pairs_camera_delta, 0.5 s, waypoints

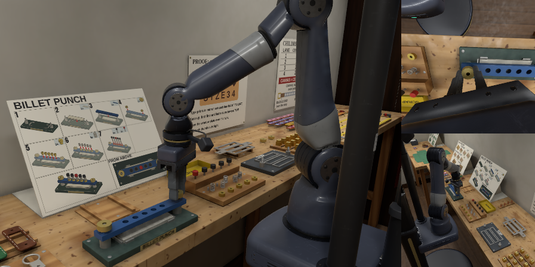R -56 140 807, -3 97 26, -39 22 -89, 26. Base. Camera 413, 3 -97 -26

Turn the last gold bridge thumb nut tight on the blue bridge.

position x=+0 y=+0 z=-1 rotation rx=-2.2 ry=+61.0 rz=+16.4 grip=-26 | base forward=+0 left=+0 turn_left=+0.0
